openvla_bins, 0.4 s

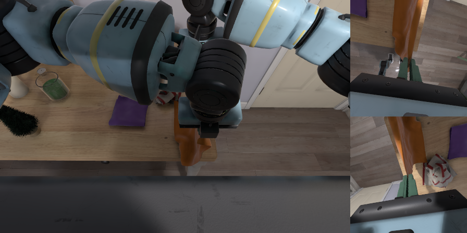R 74 -142 522, 8 54 84, -100 1 9, 2. L 72 33 416, 9 41 91, 100 0 -9, 7. Base. Head 0 58. Camera 1336, 0 -53 -85

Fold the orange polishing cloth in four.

108 114 104 130 128 137 0 103 114 105 127 127 137 16 128 128 128 128 128
